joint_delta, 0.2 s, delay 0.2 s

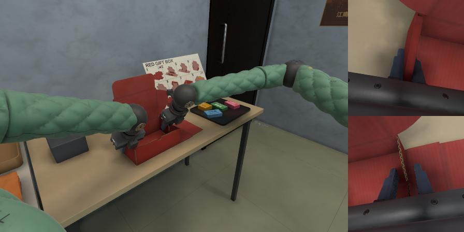R joints 96 42 -96 115 -119 77 -103, 799 -103 49, 54 2 -84, 3 -100 0, 30. L joints 117 34 -125 113 71 -60 86, 801 106 22, 50 2 -87, 1 -100 -2, 9. Torso joints 449. Base. Camera 197 341 485, 69 -56 -46, -63 -77 -2

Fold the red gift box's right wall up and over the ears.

R536533535470668561405470 L497496493504467496521498 B500500500
